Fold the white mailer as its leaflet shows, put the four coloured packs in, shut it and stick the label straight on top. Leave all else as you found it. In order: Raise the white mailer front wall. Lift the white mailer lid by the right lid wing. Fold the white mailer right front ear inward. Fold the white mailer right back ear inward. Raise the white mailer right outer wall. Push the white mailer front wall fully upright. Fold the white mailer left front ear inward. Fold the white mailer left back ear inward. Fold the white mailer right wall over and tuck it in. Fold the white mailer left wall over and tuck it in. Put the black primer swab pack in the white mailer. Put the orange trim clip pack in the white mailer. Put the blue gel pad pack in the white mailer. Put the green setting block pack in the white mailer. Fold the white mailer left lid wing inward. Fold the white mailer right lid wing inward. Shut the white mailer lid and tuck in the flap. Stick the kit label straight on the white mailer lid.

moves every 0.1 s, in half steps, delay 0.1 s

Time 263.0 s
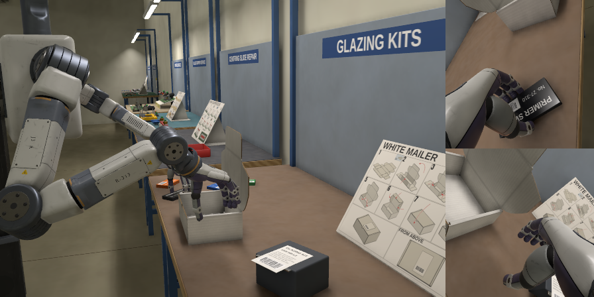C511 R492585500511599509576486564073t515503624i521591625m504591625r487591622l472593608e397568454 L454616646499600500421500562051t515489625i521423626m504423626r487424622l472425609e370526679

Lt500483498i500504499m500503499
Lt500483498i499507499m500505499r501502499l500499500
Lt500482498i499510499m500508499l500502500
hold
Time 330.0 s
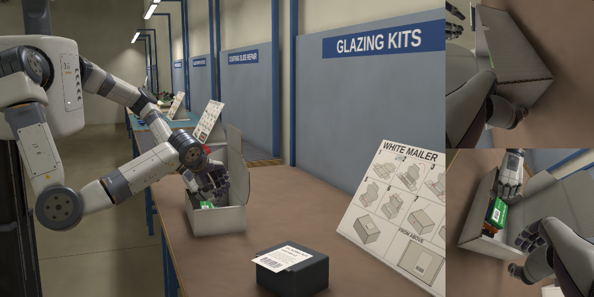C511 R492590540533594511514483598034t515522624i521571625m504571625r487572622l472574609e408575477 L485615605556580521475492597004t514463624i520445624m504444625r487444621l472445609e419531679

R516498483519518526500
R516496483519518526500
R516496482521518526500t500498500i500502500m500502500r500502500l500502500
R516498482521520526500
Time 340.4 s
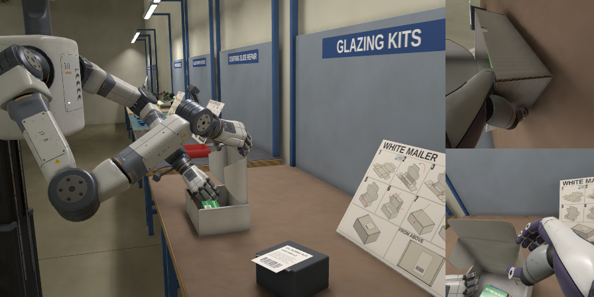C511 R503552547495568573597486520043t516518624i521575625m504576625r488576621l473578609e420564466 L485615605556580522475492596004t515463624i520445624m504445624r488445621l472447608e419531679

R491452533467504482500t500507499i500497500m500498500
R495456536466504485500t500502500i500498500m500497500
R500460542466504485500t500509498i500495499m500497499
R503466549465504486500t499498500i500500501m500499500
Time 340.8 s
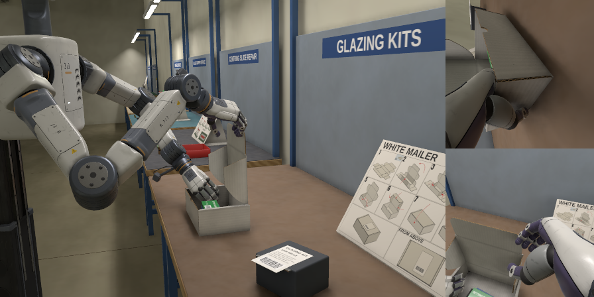C511 R501543553507584555595479521037t516522624i521573625m504574625r488574621l473576609e430558469 L485615605556580522475492596004t515463624i520445624m504445624r488445621l472447608e419531679

R510474559464506490500i500501500
R518482567463506493500
R523490573463506497500t500498501e568440578 Lt506473488m500505498l501500500
R528496578462506500500r500499500l500498500e568422578
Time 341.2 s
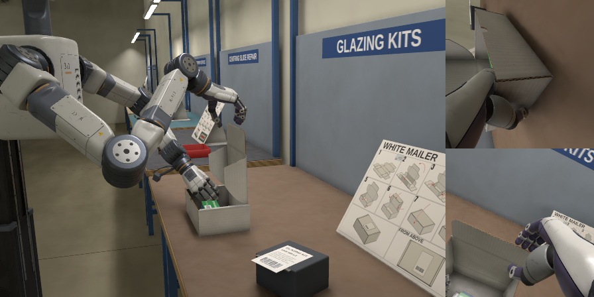C511 R503538565515594530595478523038t515520624i521573625m504574625r488574621l473576609e444550481 L485615605556580522475492596004t515463624i520445624m504445624r488445621l472447608e419531679

R530500577462508500500t501506500i500497500m500498500e556422582
R527502571466508498500t500502500i500498500e540434585
R517502545479504499500t501508499i500497500m500497500e519464559
Rt500498500i500500501m501500500e506488522
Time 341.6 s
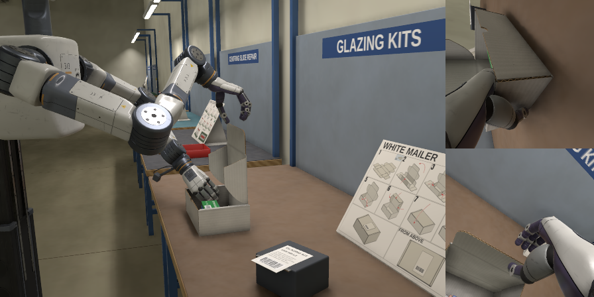C511 R508538580516599505596484523034t515523624i521572625m504572625r488573621l473574609e456534499 L485615605556580522475492596004t515463624i520445624m504444624r488445621l473446609e419531679

R505502497t500498500m500501500
Ri500501500m500501500
hold
hold
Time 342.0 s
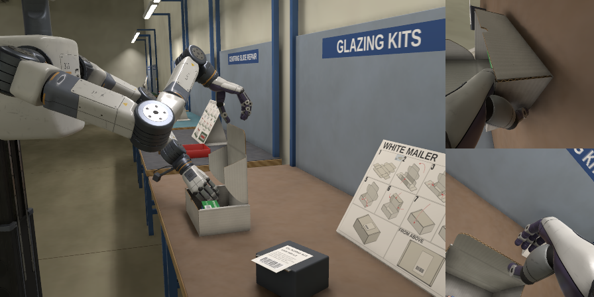C511 R509537580516599504596484523035t515522624i521572626m504572625r488573621l473574609e457533502 L485615605556580522475492596004t515463624i520445624m504444624r488445621l473446609e419531679

R506522504t500502500i500498500m500499500r499496500l500496500
R506540504t500506499i500496499m500498499r499493500l500494500
R508550503t500504500i500495500m500495500r500496500
R508548503501498502500t500504500i500496500r500496500l500496500
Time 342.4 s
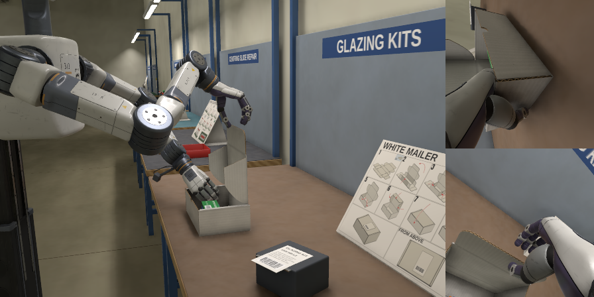C511 R509543581516599504596484523030t515525624i521569625m504571625r487568621l472570609e456535501 L485615605556580522475492596004t515463624i520445624m504444624r488445621l473446609e419531679

R505530502i500497501m500496501r500497500
R504512500t500503500i500497500m500496500
Rt500503499m500498499l500499500
Rt500503500i500495500m500495500r500496500l500496500
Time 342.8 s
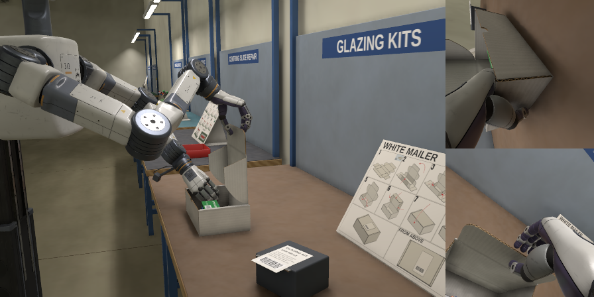C511 R510547581515599504596484524022t515528624i521565625m504565625r487565621l472567609e454538501 L485615605556580521475492596004t515463624i520445624m504444624r488445621l473446609e419531679

Rt500503500i500495500m500495500l500495500
Ri500495500r500496500l500495500
Rt500503501i500495500m500495500r500496500l500495500
Rt499503500i500495500m500495500r500496500l500495500
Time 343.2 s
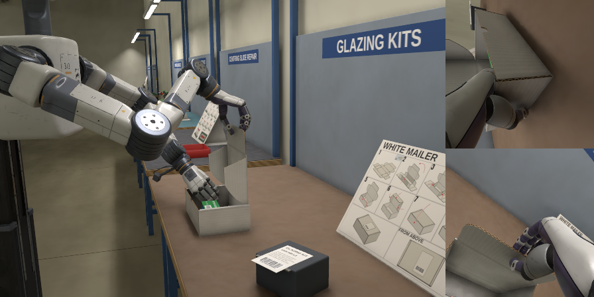C511 R510547581515599505596484524013t516532624i521560625m504560625r487561621l472562609e454538501 L485615605556580521475492596004t515463624i520445624m504444624r488445621l473446609e419531679

Rt499504500i500495500m500495500r500496500l500495500
Rt500505500i500494500m500495500r500496500l500495500
Ri500495500m500495500r500496500l500495500
Rt500505500m500496500r500495500
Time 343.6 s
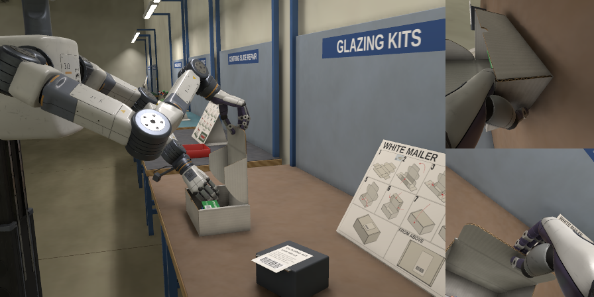C511 R510547581515599504596484524003t515536624i521553626m504554626r487555621l472556609e454538501 L485615605556580521475492596004t515463624i520445624m504444624r488445621l473446609e419531679

Rt500502499m500499499r500492500l501495500
Rt501507498i500496499m500499499 Li501511496r500504498l499500500
Rt501513495i500494497m500498498r501498499l501499500
R502504499499500498500t502516494i499492496m500497498r501496498l501499499
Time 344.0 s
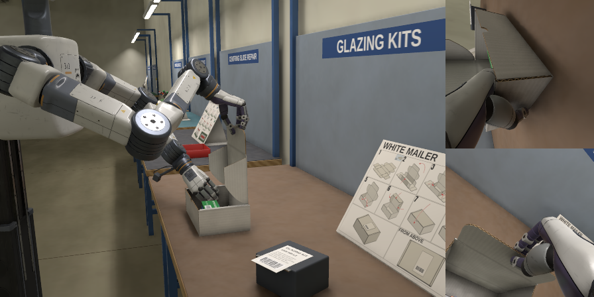C511 R509547581515599504596484524001t515536625i521551626m504552625r487550622l472551610e454538501 L485615605556580521475492596004t515463624i521445625m504444624r488445621l473446609e419531679

R492508497504502485500i499494497m500498499
R480510494508502470500t501515495i499492497m500497499r501497499
R477512493510500464500r501497499
R484516494509500463500
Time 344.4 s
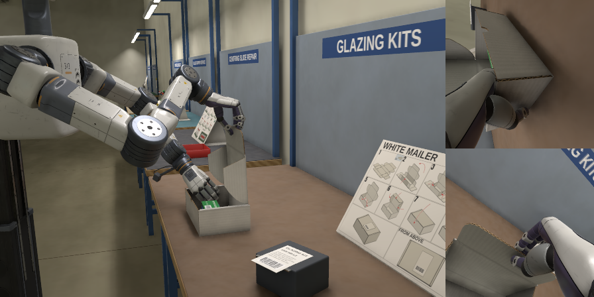C511 R507548580530595507592470523000t515537624i521550625m504551624r487551622l472553609e452541497 L485615605556580521475492596004t515463624i522445625m504444624r487445621l472446609e419531679

R489520496511502462500i500493497e474534464
R492524497512502464500
R494526496510500464500
R494530496510502464500
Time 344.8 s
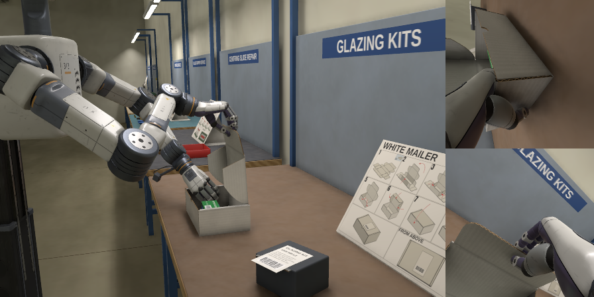C511 R504548580555583514580444520000t515537624i522550625m504551625r487551622l472554610e447548490 L485615605557580521475492596004t515463624i522445625m504444624r487445621l472446609e419531679

R495534498510502464500
R496542497512502464500
R496548497512502464500e463536482
R496552497510502464500
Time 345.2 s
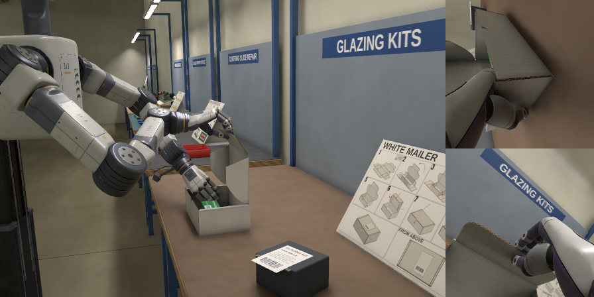C511 R502551579575563519561423516000t515538624i522551625m504552625r487552623l472554609e440555485 L485615605557580521475492596004t515463624i522445625m504444624r487445621l472446609e419531679

R499554498510500464500t501513496i498491497m501496498r501495498 Ll501500500
R499558498512500464500
R504560498509500467500
R507554501506500475500
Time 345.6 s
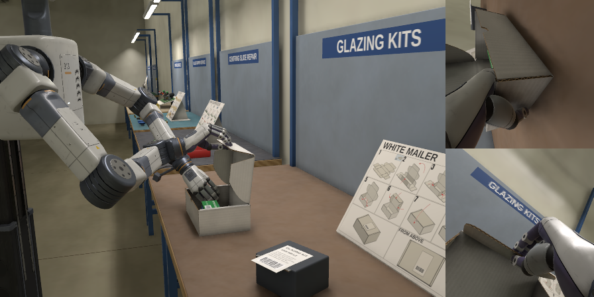C511 R501560579589540522538408510000t515537624i521551626m504551625r487551622l473551609e433561484 L485615605556580521475492596004t515463624i522445625m504444624r487445621l473446609e419531679

R504522500502500495500
R496490497498500514500e503496492
R491472495494500525500e507490486
R489470496493500528500e506492490
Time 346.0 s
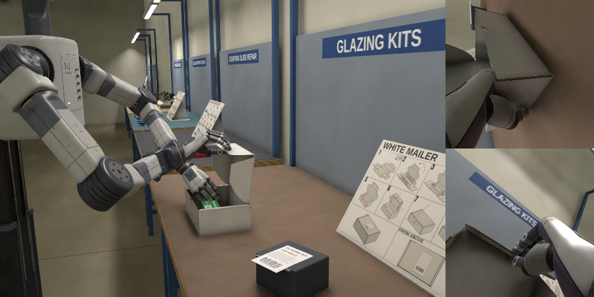C511 R500561579590538522537408509000t515537625i520551626m504551624r487550622l473551609e432563484 L485615605556580521475492596004t515463624i522445625m504444624r487445621l473446609e419531679

R492468497495500527500e509490496
R495470498494500525500t501512496i500494498m500498499r500498499l500501500
R499482498496500515500t500504499i500498499m500499500r500499500l500501500
Rt500499500i500501500m500501500r500501500
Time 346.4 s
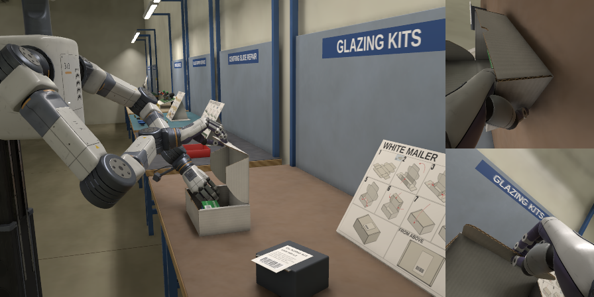C511 R498555578581555520553416514000t515537625i521550626m504551624r487550622l473551608e434561482 L485615605556580521475492596004t515463624i522445625m504444624r487445621l473446609e419531679

Rt500497500i500504500m500503500r500503500l500503500
Rt500495500i500505500m500505500r500505500l500505500
Rt500488499i500517499m500513500r500516499l499511500
R503502501t500493500i500514500r501513500l498513501
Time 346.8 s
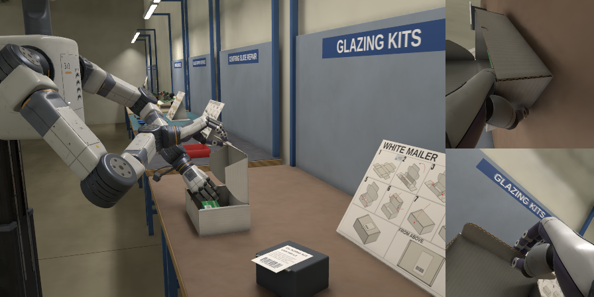C511 R497554578581555520554417514007t515533625i521555626m504555625r487555622l473555608e434560482 L485615605556580521475492596004t515463624i522445625m504444624r487445621l473446609e419531679

Ri500509500r501509499l499511501
Rt500501500m500503501r500503500l500506500
hold
Lt506473488r501504498
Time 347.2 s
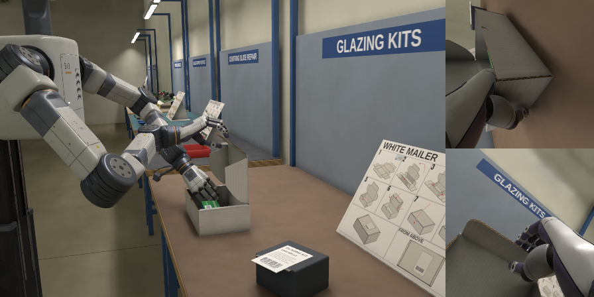C511 R497554578581555520554417513024t515527625i521566625m504566625r488566622l472568609e434561483 L485615605556580521475492596004t515463624i522445625m504444624r487445621l473446609e419531679

hold
Rl500501500
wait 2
R487476495497500508500t500498500i500502500m500503500r500502500l500502500 L504506500t507466483i498515493m500508496
R473450490496500515500t500495500i500504500m500505500r500505500l500504500 L507498501t506473488i498512495m500506497
R478440491494500525500t500496500r500504500e526480512 Lt502491497i500504499m500502499r500501500
R489446496493500532500t500495500i500504500m500505500r500505500l500505500e535472523 L502496499t500502500i501499500m501499500r500499500l500499500
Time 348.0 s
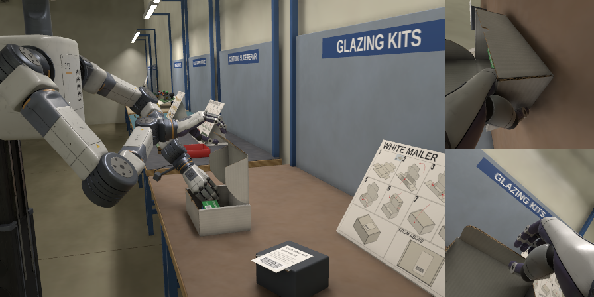C511 R494550577578560520558420514027t515526624i521568625m504568626r487569622l472570609e435560483 L486615605556580521475492596004t516463624i521444625m504444624r488445621l473446609e419530679

R496454502490500536500i500503500e538468533 L490476498500496500500t499504500i501497500m500497500r500497500l500496500
R501462502490500536500t500495500i500505500m500504500r500504500l500505500e535468537 L480456496500494500500t499505500i501496500m500495500r500496500l500494500
R505470502491500533500e533470537 L471440494500492500500t499511500i500488500m500489500r500490500l498487501
R512476503491500533500t500495500i500504500m500504500r500504500l500504500e531470538 L464432490500492500500r500490501l499488501e489472519
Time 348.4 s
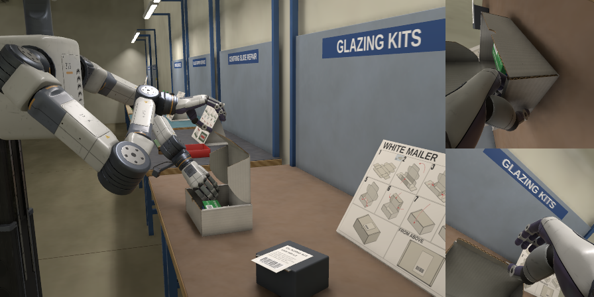C511 R493540577561578515576437519037t515521624i521573626m504573626r487574622l472576609e442554488 L484610605555580523473492596011t516467624i522441625m504441625r488442621l473442609e418528681

R525488506489500534500e529470537 L455426488500494500500t500506500i499493500r500491501l500491500e485468520
R536500510492500535500t500496500i500504500m500505500r500505500l500504500e524470537 L446428493t500504500i499496500m500495500r500493500l501493500e478468524
R545514512492500535500r500503500 L445446510i500497500m500496500r500495500l500494500
R553526515491500533500t500496500i500505500m500504500r500505500l500504500 L449466528t500506500i500494500m500494500r500494500l500493500
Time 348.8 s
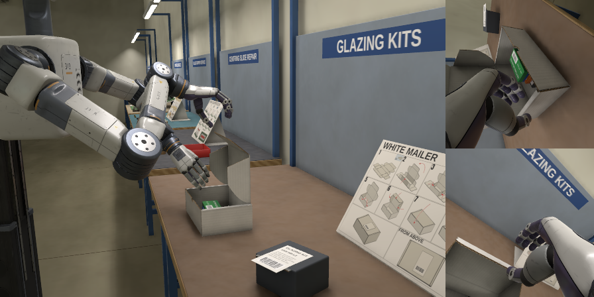C511 R497538578539591510589459522047t515516624i521577626m504578626r487578622l472580609e448547496 L475595603554580525469492595030t515476624i521431625m504431625r488431622l473429609e415522686

R559532517491500533500l500503500 L455482537i500495500m500495500r500494500l500494500
R560534516491500533500t501495500i500505500m500504500r500505500l500505500 L467492533
R562534515491500533500i500503500 L485496520
R558532515492500530500l500502500e522454536 L496500506
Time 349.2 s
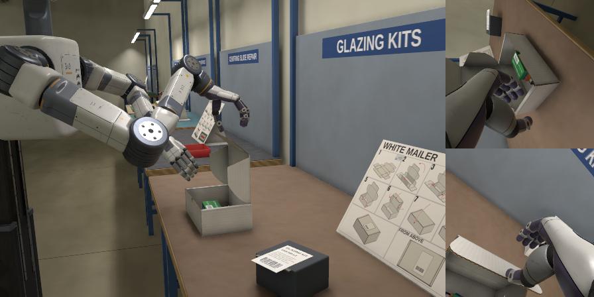C511 R507544581515599504596485524055t515512624i521582626m504582626r487583622l472585609e452542504 L465589609554580525469492595041t515481624i521425625m504425625r488424621l473422609e404517692

R537520509496502520500t500499500e516464519
hold
hold
hold
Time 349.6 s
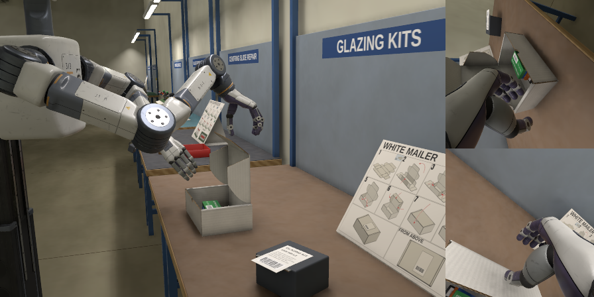C511 R515549582499600500597501524060t515509624i521584626m504584626r487585622l472587609e455535509 L465589610554580525469492595042t515482624i521424625m504425625r488423621l473421609e403516692

hold
R502502499
L501500502
L498498501
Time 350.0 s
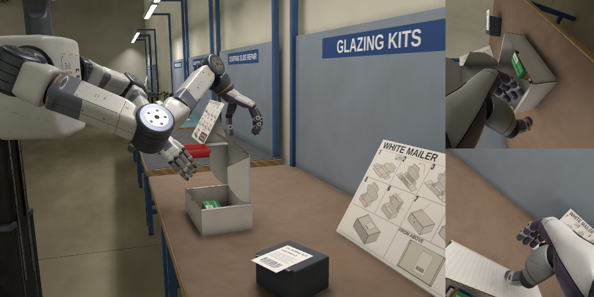C511 R515549582500600500597500524060t515509624i521584626m504584626r487585622l472587609e455535509 L465589610554580525469492595042t515482624i521424625m504425625r488423621l473421609e403516692

hold
hold
hold
R500500500
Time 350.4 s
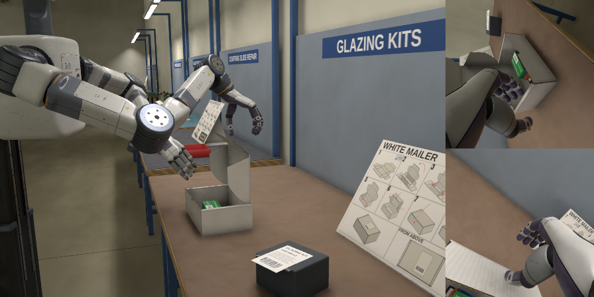C511 R515549582500600500597500524060t515509624i521584626m504584626r487585622l472587609e455535509 L464589610554580525469492595042t515482624i521424625m504425625r488423621l473421609e403516692

R493506499500498500500 L502498510496498506500t500504500i500497500m500496500r500497500l500497500
R481514498500496500500 L506492526489492519500
R471520496500496500500 L507486539483488526500t500506500i500494500m500494500r500495500l500495500
R466522494498496501500 L507484543482488528500
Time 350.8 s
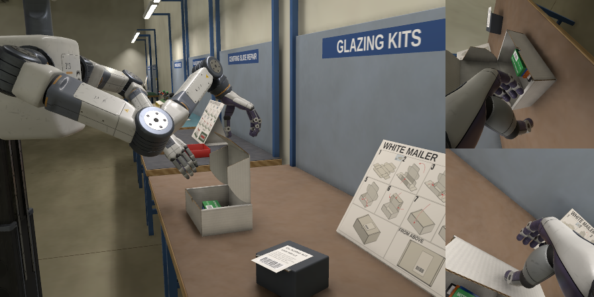C511 R512551582500600500597500526060t515509624i521584626m504584626r487585622l472587609e455537508 L465588614546586523466494594048t515485624i521422625m504421625r488421621l473419610e402513693

R461520492 L508486540481488529500t500506500i500494500m500494500r500494500l500495500
R457522489 L511488541481488531500
R458522487 L513488542481488531500t500507500i500494500m500494500r500494500l500497500
R458522487e489520472 L521488543481488531500
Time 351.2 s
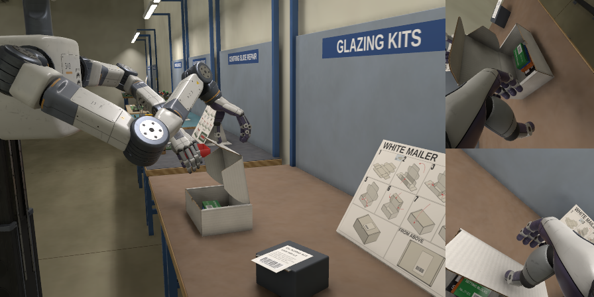C511 R504555580500600500596500527059t515510624i521584626m504584626r487585622l472587609e452542504 L466586623525596514459498591061t515491624i521416625m504415625r488415621l473413610e397506695

R459524488t500499500e493514470 L535494541481490531500t500506500i500494500m500494500r500494500l500494498
R462528489t500498500e488518475 L558498539482494528500
R464532490e483524479 L582504528486500522500t500506500i500494500m500494500r500494500l500493497
R466534489 L598510511491508513500
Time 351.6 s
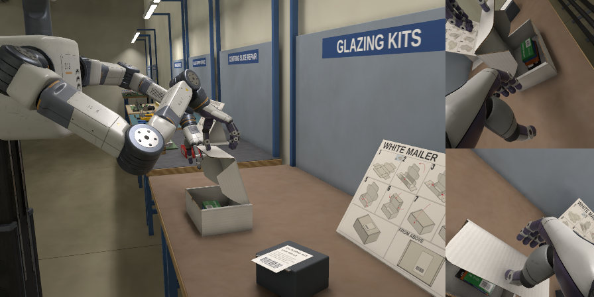C511 R495560577500600500596500527059t515511624i521584626m504584626r487585622l472587609e449546499 L475585631504600502454500589073t515497624i521409625m504409625r488408621l473408608e400504695

R466536489501500497500t500497500 L606516501496512506500t500507500i500494500m500494500r500494500l499494497e597518457
R466536489504500494500 L607520496500514500500
R466536489505500487500 L600518497502514499500t500506500i500494500m500494500r500494500l499493497
R466538489506500475500 L592518498500512500500
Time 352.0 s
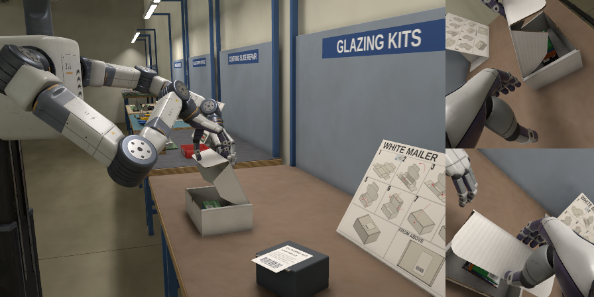C511 R488567575504600501596496527061t515508624i521584626m504584626r487585622l472587609e445552494 L497588631500600499462501593087t515505624i521402625m504402625r488402622l473405607e419508686

R466540489509500467500 L568512499500508500500
R466542489510500464500t499501500 L533506500
R472532493507500472500 L507502501
R486516498505500487500t499502500 L499500503501500497500
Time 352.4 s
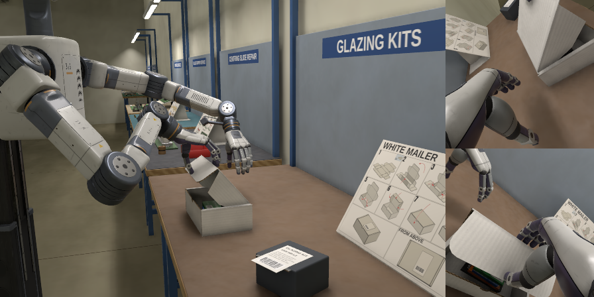C511 R482575574526596507593473526062t516507624i521584626m504584626r487585622l472587609e436560486 L509590630499600499467501594094t515508624i521399625m504399625r488399622l472400604e431514676

Rt499502500m500500499 L499500503
R503502501
Rt500503500
Rt500505500i500498500m500499500r500494500l500494500
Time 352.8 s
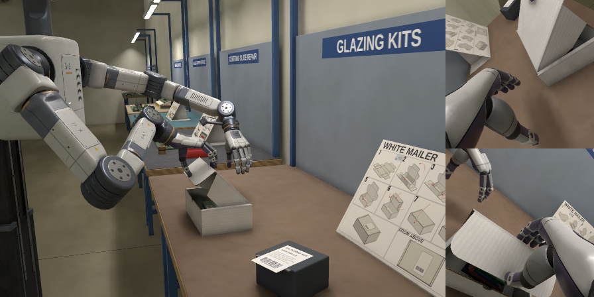C511 R481576574529595508592470525062t515507624i521585626m504585625r487585622l472587609e433562484 L508590631500600499467501594094t515508624i521399625m504399625r488399622l472400604e431514677

Rt501508500i500496500m500498500
L506504480
Rt501508500i500496500m500497500r500499500l500498500 L514508449e523500478
Ri500496500m500497500r500499500l500498500 L520512420e537500465
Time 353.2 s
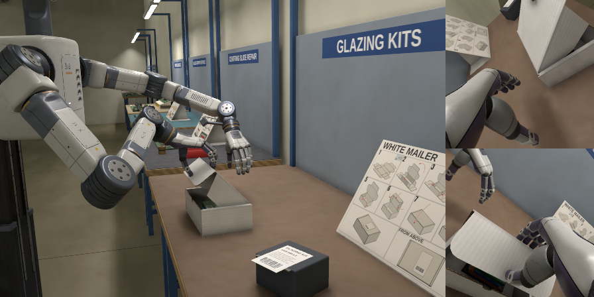C511 R481576574529595508592470525057t515511624i521583626m504583625r487581622l472581609e433562484 L509591628500600499467501594094t515508624i521399625m504399625r488399622l472400604e431514676

Rt500505500l500498500 L524512407500498500500e542504458
Rt500503500m500498500l500498500 L525516402e545508450
Rt500502500l500498500 L525516402
Rt500501500i500498500 L521518408
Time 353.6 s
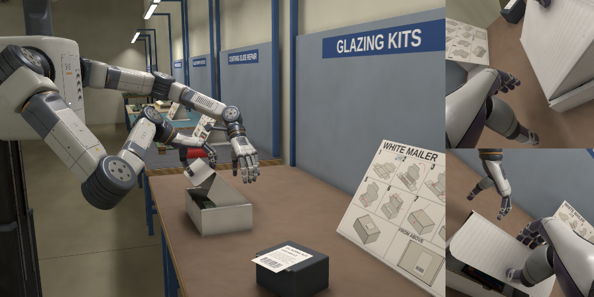C511 R481576574529595508592470525053t515513625i521581626m504582625r487581622l473579609e433562484 L514593608500600499466501594094t515508624i521399625m504399625r488399622l472400604e440515667

Ri500499500 L515524415
Rt500501500 L510526427
Rt500500499 L503530437e523514456
L498530448
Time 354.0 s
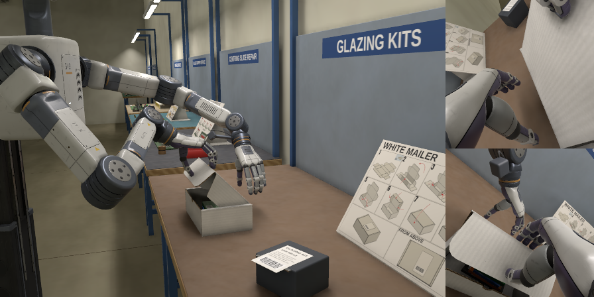C511 R481576574529595508592470525054t515513625i521581626m504581625r487580622l473578609e433562484 L517599591500600499466501594094t515508624i521399625m504399625r488399622l472400604e447519656

L494528459
L490524474
Rt500500501 L487518486
R500510500501500497500 L488510494
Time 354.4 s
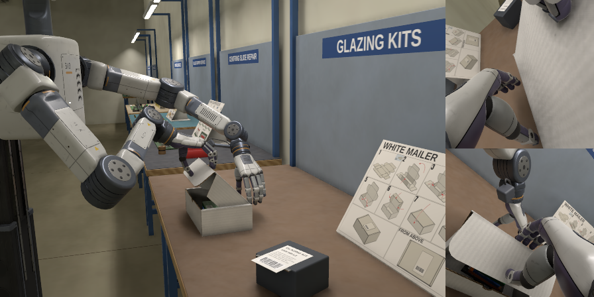C511 R481576574529595508592470525054t515512624i521581626m504581625r487580622l473578609e433562484 L515604583500600499466501594094t515508624i521399625m504399625r488399622l472400604e449521650

R500522500501498493500
R503530501501498493500t500499500i500503500m500503500r500504500l500509500
R510530502502498495500t500502500i500499500m500499501r500499500l500504501e494504492
R520528504500500504500t499500500i500503500m500503501r500503500l500499500e507496501
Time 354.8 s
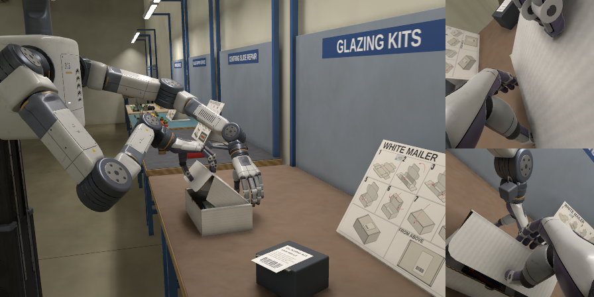C511 R481580574532594509591467526057t515510624i521582626m504582625r487582622l472583609e431563482 L514605583500600499466501594094t515508624i521399625m504399625r488399622l472400604e449522650

R528524507494500520500t500499500m500502500r500503500l500503500
R527522510491500528500i500503500m500503500
R524524509492500530500 L500502500
R512528503495500518500t500504500 L500502500t501500500
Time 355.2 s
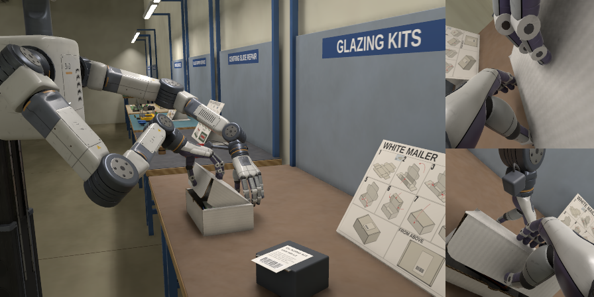C511 R485585575518598505594481527065t515505624i521585626m504584625r487585622l472587609e434561485 L514605583500600499466501594094t514508624i521399625m504399625r488399622l472400604e449522650

R502530499500500500500t501507500m500499500
R491534495505500487500t501509501 Lt502500500
R487532495506500480500t501511501i500498500m500497500
R489526496505500482500t501512500
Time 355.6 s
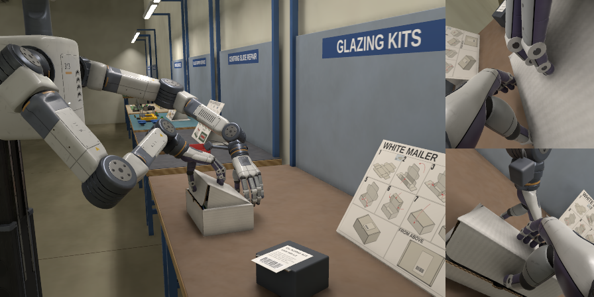C511 R485590575520598506594479527068t515503624i521586626m504587625r487585622l472587609e433562485 L514605583500600499466501594094t514507624i521399625m504399625r488399622l472400604e449522650

R495514498t501512500m500496500
Rt501513500m500495500 Lt503500500
Rm500494500
R500506500t500512499i500496499
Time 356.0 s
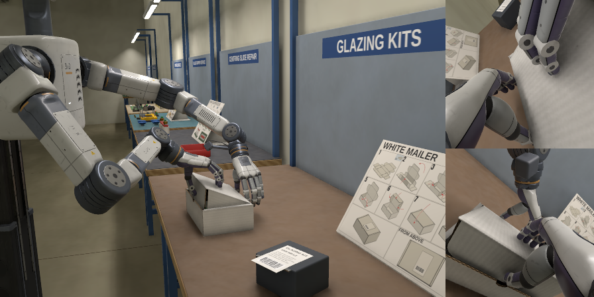C511 R484592575527596508592472527065t515507625i521586625m504588625r487585622l472587609e430564483 L514605583500600499466501594093t515507624i521399625m504399625r488399622l472400604e449522650

Rt500512499m500493499
Rm500492499 Lt503500500
Ri500496500 Lt503499500
Rm500492500 Lt503498501
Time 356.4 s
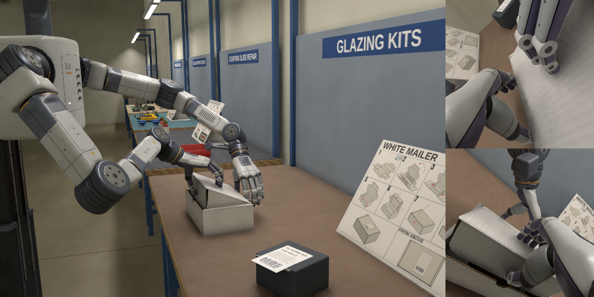C511 R484592575527596508592472527062t515509624i521585625m504587625r487585622l472587609e430564483 L514605583500600499466501594093t515507624i521399625m504399625r488399622l472400604e449522650

Ri500496501m500491500 Lt502497501
R497506499498500505500t500505500i499501501m499496500r500504500l501502500
R495504498497500512500t500504500
R491504495494500520500t500499501i499505501m499500500r500507500l500505499
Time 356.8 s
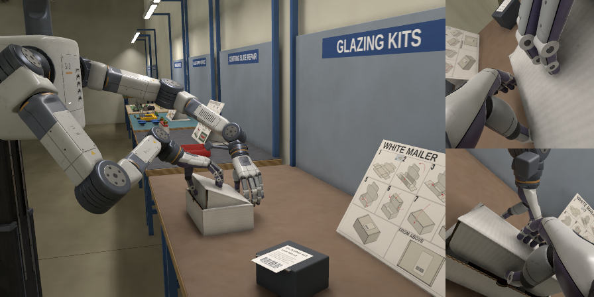C511 R484592574526596507592473527063t515509624i521586625m504588625r487587622l473589609e430564483 L514605583500600499466501594091t515505624i521399625m504399625r488399622l472400604e449522650

R488508494493500528500t500497501i500506500m500501500r500506500l499506498e518488509
R488514494492500530500t501496501i500507500m500502500r500506500l499506498e519488511
R487516495492500526500t500490500i500508499m500505500r500506499l499507497
R488520497494500520500t500491499i500505499m500505500
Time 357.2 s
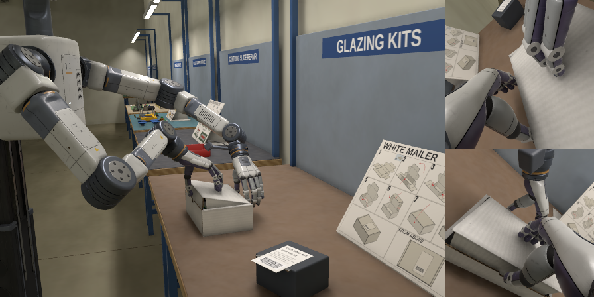C511 R481594573508600502596492528074t515505625i520594626m504593625r487595622l472595607e433562485 L514605583500600499466501594090t517504625i521399625m504399625r488399622l472400604e449522650

R492520497497500512500t500493499m500504501
R495518498498500505500
R497518499499500503500t500498500m501501501l500502499 Lt500499500
R500514500
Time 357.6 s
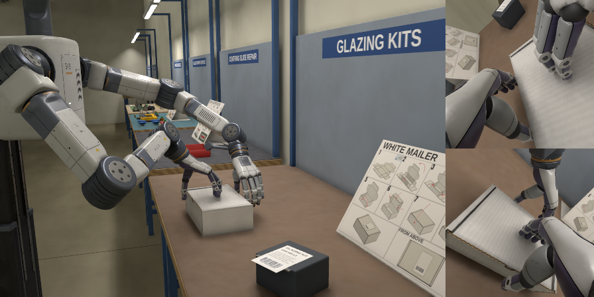C511 R479597573501600500596499528087t515496624i520598625m504599626r487598621l472597606e433563486 L514605583500600499466501594090t517504625i521399625m504399625r488399622l472400604e449522650

R500514500m501500500
hold
Lt500501500
hold
